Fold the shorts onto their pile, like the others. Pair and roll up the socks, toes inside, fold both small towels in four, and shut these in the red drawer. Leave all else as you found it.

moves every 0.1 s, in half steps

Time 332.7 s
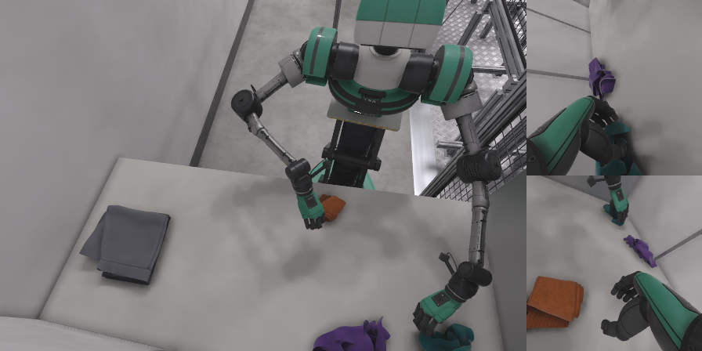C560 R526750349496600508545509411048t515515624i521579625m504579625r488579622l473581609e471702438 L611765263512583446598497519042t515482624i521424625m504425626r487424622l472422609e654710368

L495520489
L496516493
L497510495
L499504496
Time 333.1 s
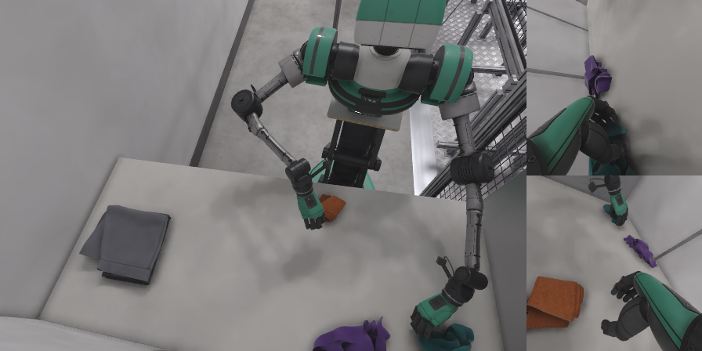C560 R526750349496600508545509411048t515515624i521579625m504579625r488579622l473581609e471702438 L610769260513584447598496519042t515482624i521424625m504425626r487424622l472422609e649710367

hold
L500500502
hold
hold
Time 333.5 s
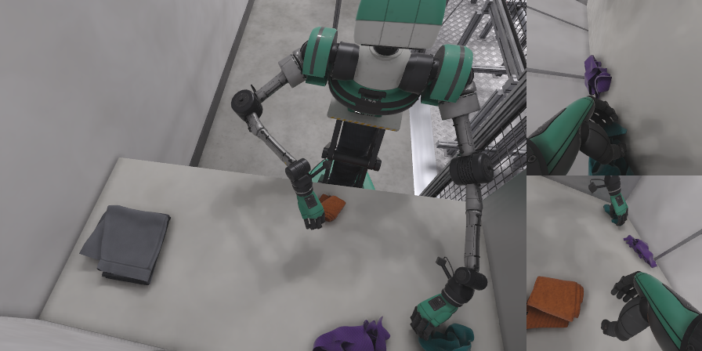C560 R526750349496600508545509411048t515515624i521579625m504579625r488579622l473581609e471702438 L610769260513584447598497519042t515482624i521424625m504425626r487424622l472422609e648710367

L501502498503500503500
L501504496504500507500
L501504496505500511500
L503504495502500510500
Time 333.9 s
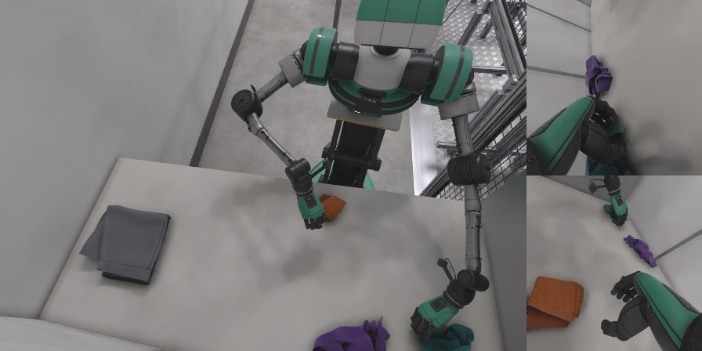C560 R526750349496600508545509411048t515515624i521579625m504579625r488579622l473581609e471702438 L610770260509585449598501519042t515482624i521424625m504425626r487424622l472422609e645708366

L501502496502500510500
L501502498504500507500
L500500500
hold
